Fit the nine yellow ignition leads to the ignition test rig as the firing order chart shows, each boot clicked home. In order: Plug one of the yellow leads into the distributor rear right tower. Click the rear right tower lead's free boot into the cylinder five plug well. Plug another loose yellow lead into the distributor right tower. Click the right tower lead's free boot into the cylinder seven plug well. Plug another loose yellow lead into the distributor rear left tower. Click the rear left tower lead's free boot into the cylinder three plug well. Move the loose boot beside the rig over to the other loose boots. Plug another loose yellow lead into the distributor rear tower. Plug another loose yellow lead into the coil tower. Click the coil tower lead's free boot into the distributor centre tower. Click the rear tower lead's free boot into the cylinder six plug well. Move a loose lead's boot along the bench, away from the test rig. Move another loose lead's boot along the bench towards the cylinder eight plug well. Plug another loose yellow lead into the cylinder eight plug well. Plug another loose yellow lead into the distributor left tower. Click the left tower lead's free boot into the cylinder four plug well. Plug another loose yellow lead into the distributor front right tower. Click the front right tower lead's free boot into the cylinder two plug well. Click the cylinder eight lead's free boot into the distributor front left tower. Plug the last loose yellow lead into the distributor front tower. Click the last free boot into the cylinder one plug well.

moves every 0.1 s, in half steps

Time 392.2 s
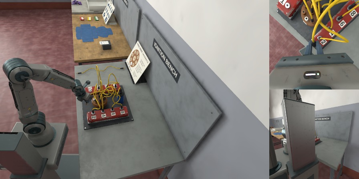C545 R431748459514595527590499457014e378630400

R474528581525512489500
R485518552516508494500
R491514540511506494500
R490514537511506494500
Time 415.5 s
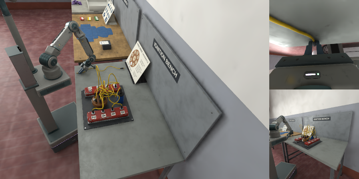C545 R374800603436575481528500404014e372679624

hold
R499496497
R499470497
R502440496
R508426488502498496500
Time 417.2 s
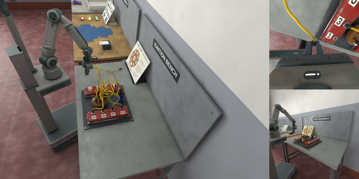C545 R411758549489599491568500427014e360636573

R546468385527504469500
R536472387529512465500
R529478388530520463500
R522484389529528460500
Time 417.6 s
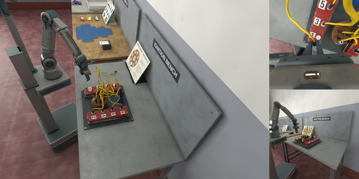C545 R419752525515598512561500421014e359633554

R517488391529532456500e526508444
R516496388529536450500
R522504385527542444500
R534520397522538446500
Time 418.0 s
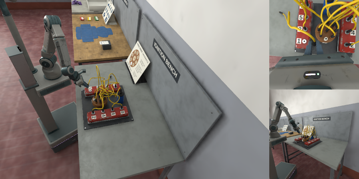C545 R423751501554581522537501407014e369637540

R546540424514528456500
R549552459507516470500
R542550490504506486500
R528534506
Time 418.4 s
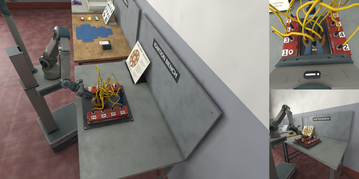C545 R432760489573565518524500403014e386649527

R512514508501500498500
R502504505
hold
hold
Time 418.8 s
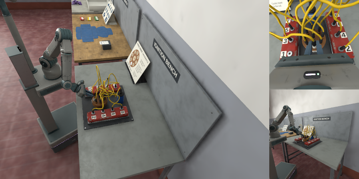C545 R434762490574565518524500403014e388650526

hold
hold
hold
hold
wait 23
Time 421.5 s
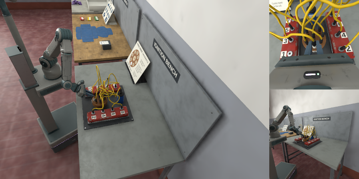C545 R434762490574565519524500403014e388650526

hold
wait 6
R505512502
R510524507
R510528507
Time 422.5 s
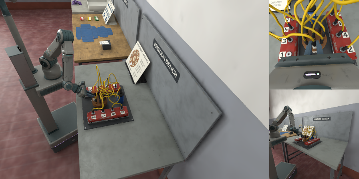C545 R435766491574565519524500403014e390652526

R506524505499500502500
R503522503
R501518503
R500512500
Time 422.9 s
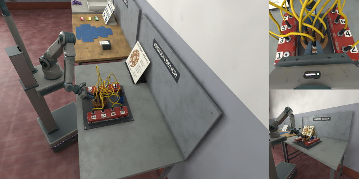C545 R436769491574565518524500403013e393655525

R499506502
hold
R499504502502500501500
hold
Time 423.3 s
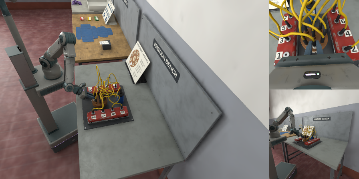C545 R436770491574565518524500403013e394656524

hold
R499510502
R499520502
R501526503500500504500
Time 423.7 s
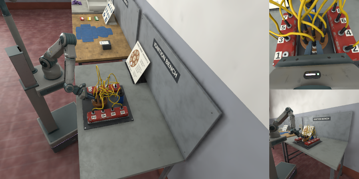C545 R436771491574564518524500403013e395657524

R501528503499500508500
R501528503499500506500
R498522504501500503500
R498524504501500503500
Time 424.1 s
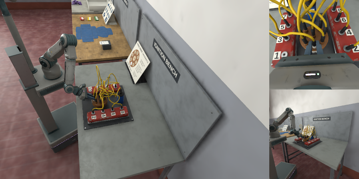C545 R436772491575564518524500403013e396658523

hold
hold
R498510504
R498500504
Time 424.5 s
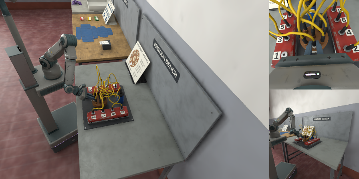C545 R436772491575564518524500403013e396658523

R498498504
R498496504
Re504500506
hold
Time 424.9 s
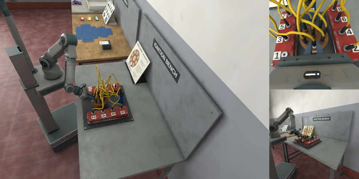C545 R436772491573565518524500403013e396658524

hold
hold
hold
hold
R498498504502498501510
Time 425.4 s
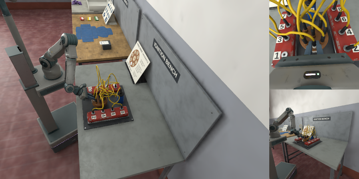C545 R436772491573566518524500403013e396658524

hold
hold
hold
R493490497
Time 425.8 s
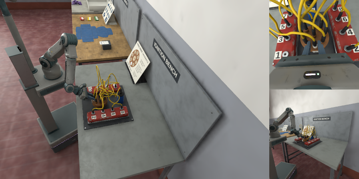C545 R436772492573566519524500403023e396658524

R476470494
R460452491500498500500
R451444493499494502500
R444444507498478505500
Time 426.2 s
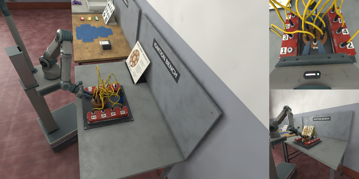C545 R428763490572566520526500403023e388650525

R433442536494448513500
R431446559489424519500
R445460578483410523500
R463472591479404521500
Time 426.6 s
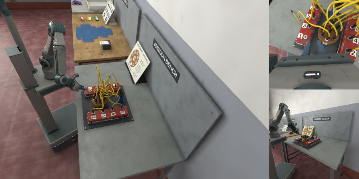C545 R415752502547576544569499428023e376641532

R478480596476402518500
R488486598474402514500
R499492598472402509500
R507496600471402502500
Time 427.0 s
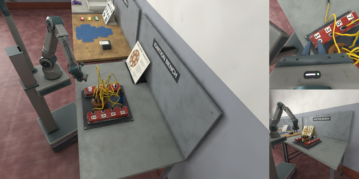C545 R411749523504589546600500492023e370637545

R516498600471404496500
R523500598474404490500
R531504596476404485500
R537510594480404482500
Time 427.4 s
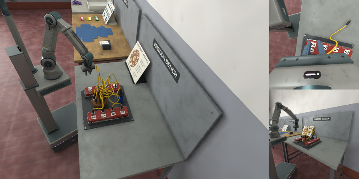C545 R416750544485597521579500561023e364635555

R542514592481404478500
R547516590487406475500
R551520585493406473500
R557524583497406472500
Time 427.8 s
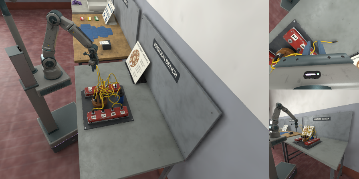C545 R425752561493600503527499596023e365635563

R562530581502406470500
R566534576507406470500
R569540571512406473500
R571548567518406475500
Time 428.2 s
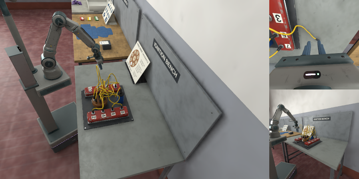C545 R439759578512599507456499590023e373639565

R574560564522406477500
R569570556524414482500
R557582544521434488500
R539582526516456494500
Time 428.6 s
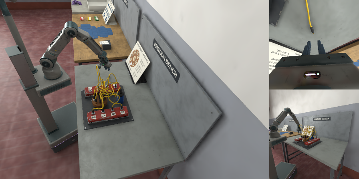C545 R455776593513594532408500538023e396653552

R518572513508478497500
R506552501505494498500
R501526498
hold
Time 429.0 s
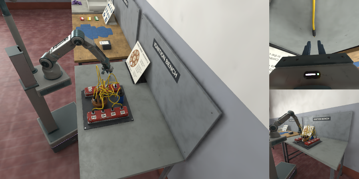C545 R458787594511592538404500529023e406663546

hold
R497522497500502500500
R494544493503504499500
R494550493504504500500
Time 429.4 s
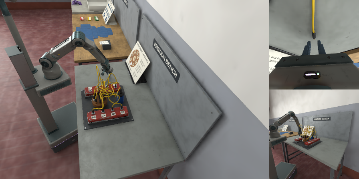C545 R457792594512592538405500530023e408666544

R496542494504504500500
R497534497
R498528499
R499516502
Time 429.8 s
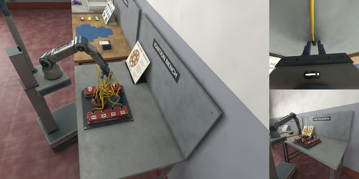C545 R456800593512591540405499532023e412673541

hold
hold
hold
R500500500501500498476
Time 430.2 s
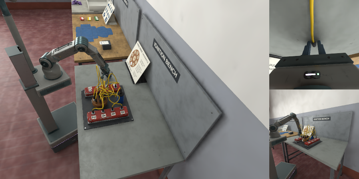C545 R456800593512591540405499532023e413673541

hold
hold
hold
R501486498
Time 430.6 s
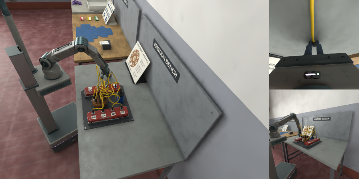C545 R456800593513591540405500531014e413673540

R501460498
R497440497497500501500e465448524
R493434492495498502500
R485430480485492504500
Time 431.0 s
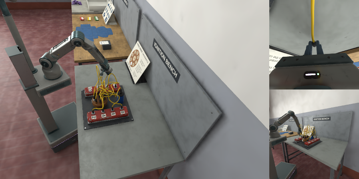C545 R455787592512592537405500531014e406664543

R472426456472486509500
R456426438460482510500
R447432423451478511500
R445442413445476510500
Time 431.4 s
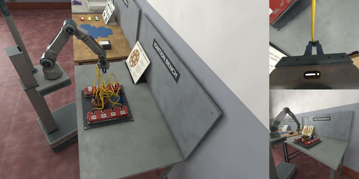C545 R446772577502600509401500517014e391649558

R443450408441474508500
R443456404440474506500
R444462402439474503500
R445468398439474499500
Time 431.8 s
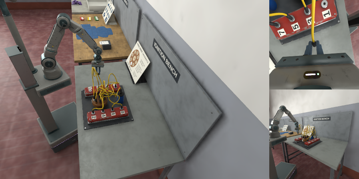C545 R434764560500596472400500500014e377642568

R446474396440474497500
R447484395443476496500
R453496391444476492500
R464510400453480492500e510522551
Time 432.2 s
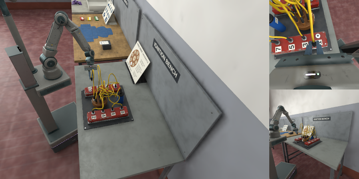C545 R423760537511576437402500482014e371641576

R478526418468486494500e534536551
R492538435482490496500
R501542454
R502532472
